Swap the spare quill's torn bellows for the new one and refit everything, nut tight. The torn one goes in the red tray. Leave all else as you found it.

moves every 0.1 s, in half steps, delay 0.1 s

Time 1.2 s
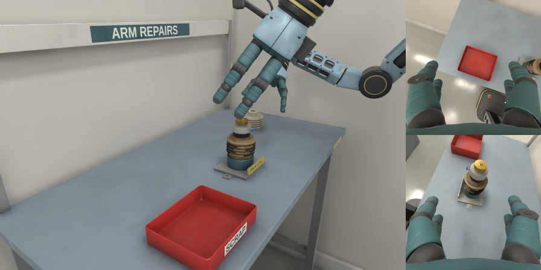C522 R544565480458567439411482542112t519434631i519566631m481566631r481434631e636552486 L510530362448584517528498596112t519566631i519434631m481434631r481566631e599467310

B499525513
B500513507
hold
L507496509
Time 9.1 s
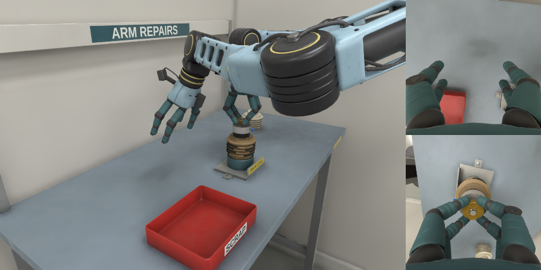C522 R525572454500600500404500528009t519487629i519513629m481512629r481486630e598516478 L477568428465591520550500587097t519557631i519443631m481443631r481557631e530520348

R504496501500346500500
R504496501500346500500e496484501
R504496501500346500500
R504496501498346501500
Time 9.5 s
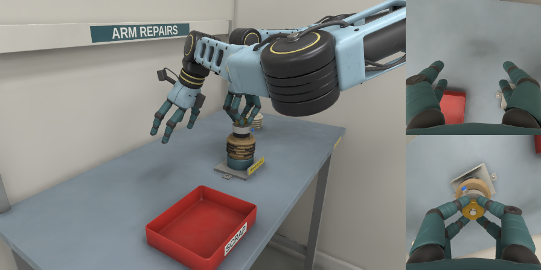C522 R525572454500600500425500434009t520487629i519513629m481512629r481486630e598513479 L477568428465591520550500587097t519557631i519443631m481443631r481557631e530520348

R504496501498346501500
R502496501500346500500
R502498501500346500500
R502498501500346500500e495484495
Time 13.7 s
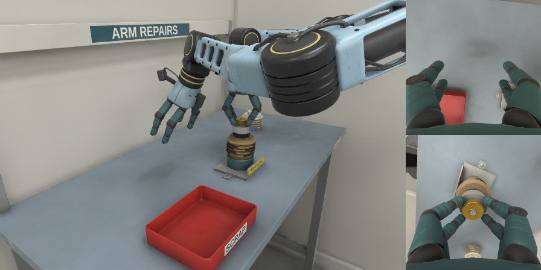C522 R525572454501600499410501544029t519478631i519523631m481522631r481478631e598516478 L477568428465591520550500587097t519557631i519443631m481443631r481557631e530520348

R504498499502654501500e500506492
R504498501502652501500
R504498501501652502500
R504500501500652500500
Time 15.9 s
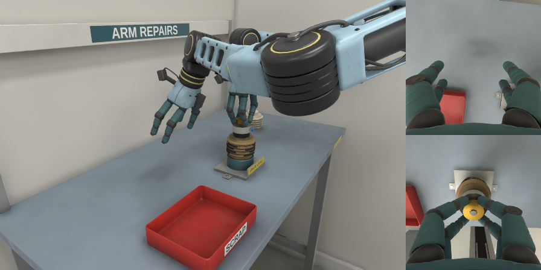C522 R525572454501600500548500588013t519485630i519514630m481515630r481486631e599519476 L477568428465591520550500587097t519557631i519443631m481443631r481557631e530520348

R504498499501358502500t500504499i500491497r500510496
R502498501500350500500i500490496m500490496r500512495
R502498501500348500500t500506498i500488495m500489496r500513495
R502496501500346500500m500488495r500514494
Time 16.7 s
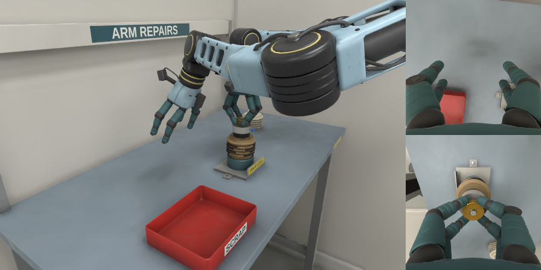C522 R525572454500600500407500538011t519486630i519514630m481514630r481486631e598515478 L477568428465591520550500587097t519557631i519443631m481443631r481557631e530520348

R504496499500346500500
R502498501500346500500
R502496501498346501500e496486501
R502496501500346500500
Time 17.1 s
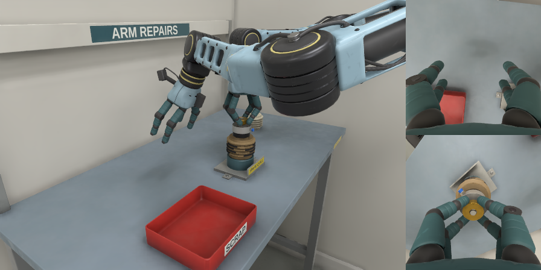C522 R525572454500600500408500462011t519486630i519514630m481514630r481486631e598514479 L477568428465591520550500587097t519557631i519443631m481443631r481557631e530520348

R502498501500348500500
R502498501500348500500
R502498501500346500500
R502496501500346500500e496486499
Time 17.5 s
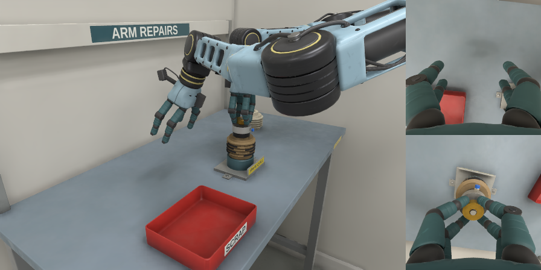C522 R525572454500600500482500402011t519486630i519514630m481514630r481486631e597512479 L477568428465591520550500587097t519557631i519443631m481443631r481557631e530520348

R502496501500346500500
R502498501500346500500
R502498501498346501500
R502498501498346501500
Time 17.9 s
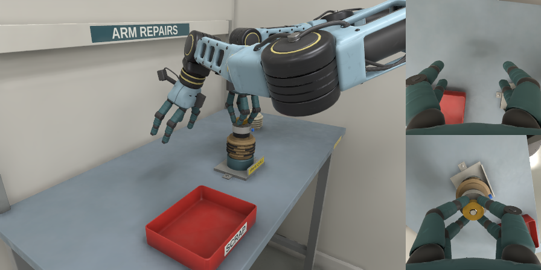C522 R525572454500600500565500424012t519486630i519514630m481514630r481486630e597511480 L477568428465591520550500587097t519557631i519443631m481443631r481557631e530520348

R502496501500348500500
R502498501500374500500e497488497
R502498499500420500500
hold
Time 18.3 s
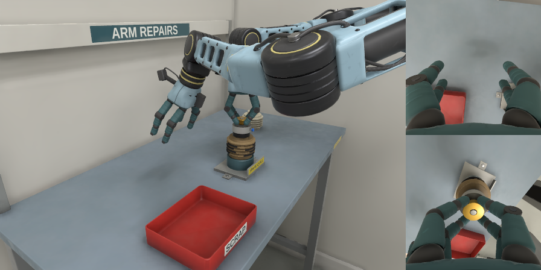C522 R525572454501600500599499489011t519486630i519514630m481514630r481486630e597510480 L477568428465591520550500587097t519557631i519443631m481443631r481557631e530520348

hold
hold
hold
Rt499504499i500491497m500491497r500510497
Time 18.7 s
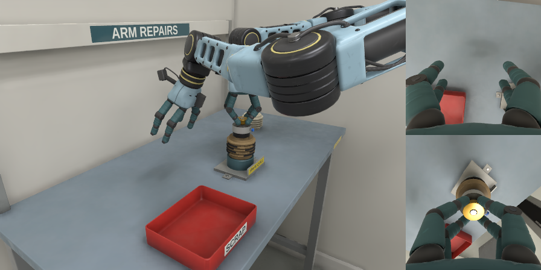C522 R525572454501600500600499505014t519486630i519516631m481516631r481485631e597509480 L477568428465591520550500587097t519557631i519443631m481443631r481557631e530520348

Rt500501500i500497499m500497499r500503499
Rt500499500i500501500m500501500r500499500
R504498501t500497500i500503500m500503500r500497500
Rt500495500i500504500m500504500r500495500
R504498501
Rm500503500
Ri500502500r500497500
R504498501501508502500t500498501i500502500m500502500
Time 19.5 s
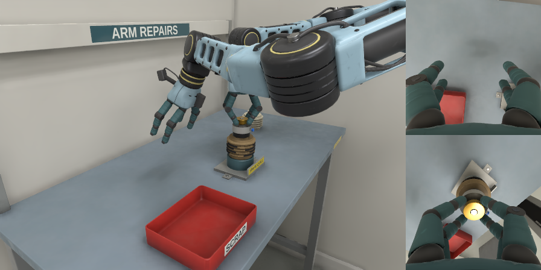C522 R525571454501600500600499505022t519481630i519520631m481520631r481481631e597509480 L477568428465591520550500587097t519557631i519443631m481443631r481557631e530520348

R504498501501550502500t500498501i500502500m500502500r500498500
R504500501500596500500t499497501
R504500501500632500500i500501500r500499500
R504498499500648500500
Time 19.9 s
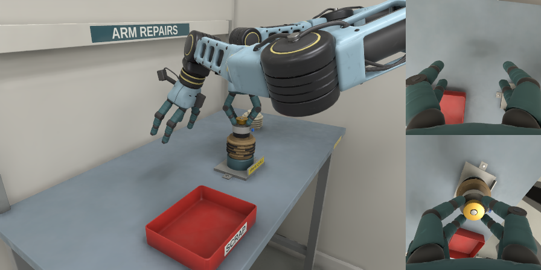C522 R525572454500600500596500472026t519479631i519521631m481521631r481479631e597510480 L477568428465591520550500587097t519557631i519443631m481443631r481557631e530520348

R504498499500652500500
R504498499500654500500e500504494
R504498501500654500500
R504498501500654500500
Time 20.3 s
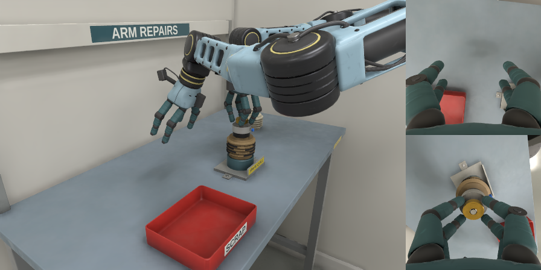C522 R525571454500600500530500404027t518478631i519522631m481522631r481478631e597511480 L477568428465591520550500587097t519557631i519443631m481443631r481557631e530520348

R504498501500654500500
R504500501500652500500e498504494
R504500501500652500500
R504498501500652500500
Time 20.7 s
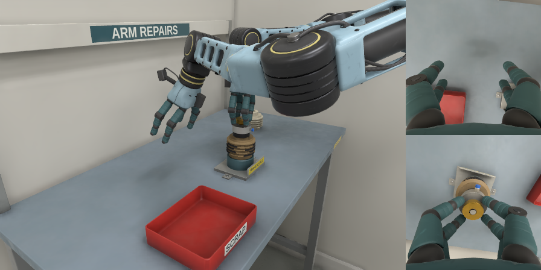C522 R525572454500600500445500417027t518478631i519522631m481522631r481478631e597512479 L477568428465591520550500587097t519557631i519443631m481443631r481557631e530520348

R504498501500654500500
R504498501500654500500
R504500501500654500500
R504500499500654500500e498504492
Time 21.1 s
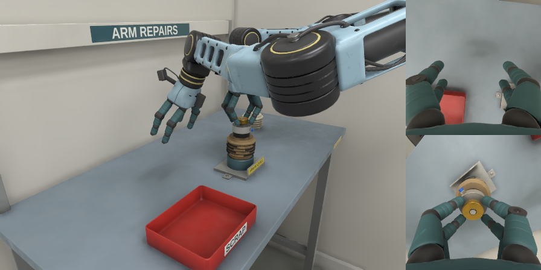C522 R525571454500600500400500490027t518478631i519522631m481522631r481478631e598515479 L477568428465591520550500587097t519557631i519443631m481443631r481557631e530520348

R504498499500654500500
R504498501500654500500
R504498501500652500500
R504500501500652500500
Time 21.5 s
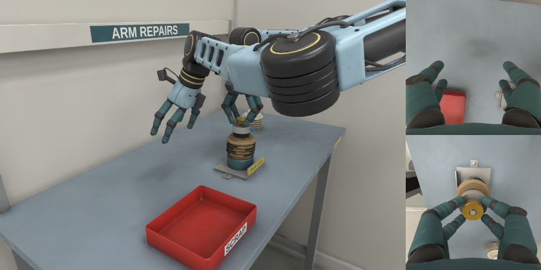C522 R525571454500600500423501563027t518478631i519522631m481522631r481478631e598515478 L477568428465591520550500587097t519557631i519443631m481443631r481557631e530520348

R504498499502652499500
R504498501502654499500e499506490
R504498501502654499500
R504498501502646499500
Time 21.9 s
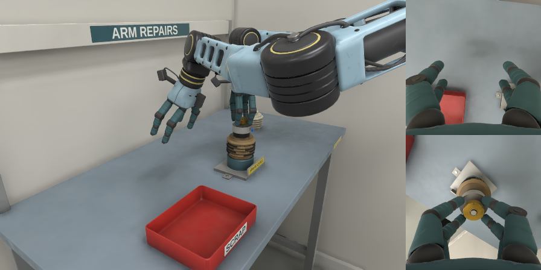C522 R525571454501600500511500599027t518478631i519522631m481522631r481478631e598518477 L477568428465591520550500587097t519557631i519443631m481443631r481557631e530520348

R504500501500604500500
R504500501500556500500
R504498499501520502500
hold
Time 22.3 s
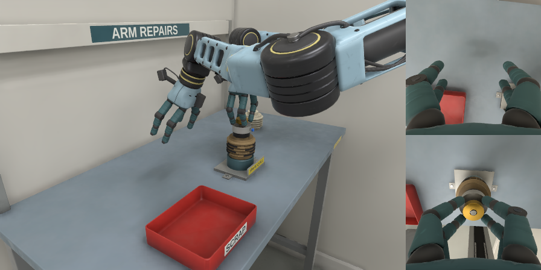C522 R525572454501600499553500585027t518478631i519522631m481522631r481478631e598519476 L477568428465591520550500587097t519557631i519443631m481443631r481557631e530520348

hold
hold
Rt500505500i500495500m500496500r500505500
hold
Rt500505500m500496500
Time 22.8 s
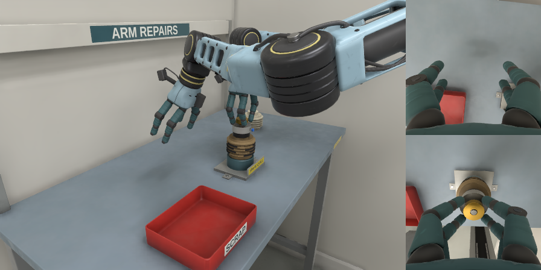C522 R525571454500600500554500584026t518479631i519521631m481521631r481479631e599519476 L477568428465591520550500587097t519557631i519443631m481443631r481557631e530520348

Rt500505500i500495500m500496500r500504500
Rm500496500r500504500
Rt500501500i500499500m500499500r500501500
Rt500504498i500494498m500494498r500506498
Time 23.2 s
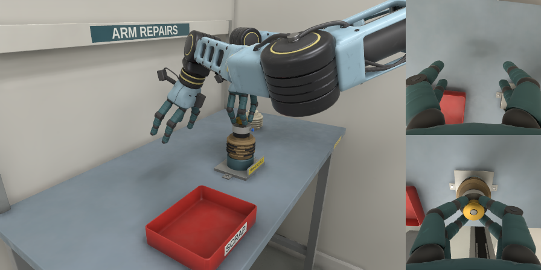C522 R525571454500600500554500584015t518485631i519516631m481517631r481484631e599519476 L477568428465591520550500587097t519557631i519443631m481443631r481557631e530520348

Rt500507496i500489495m500488495r500511495
Rt500509496i500486494m500486494r500514494
Rt500507498i500489496m500489496r500510496
R504498501500474500500t500504499i500493497m500492497r500507498
R504498501500426500500
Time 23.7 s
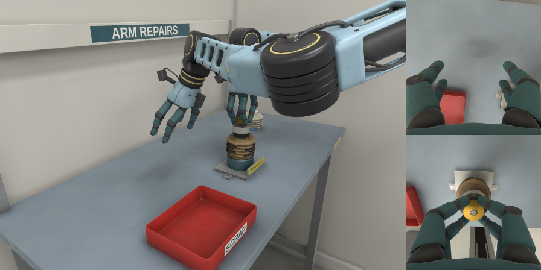C522 R525572454500600500554500584012t518486630i519514630m481516630r481486630e599519476 L477568428465591520550500587097t519557631i519443631m481443631r481557631e530520348

R504498501500384500500
R504498501500358500500t500505498i500491497m500492497r500508497e495482505
R502498501500350500500i500490496m500490496r500510496
R502498501498348501500t500507498i500488496m500489496r500511496
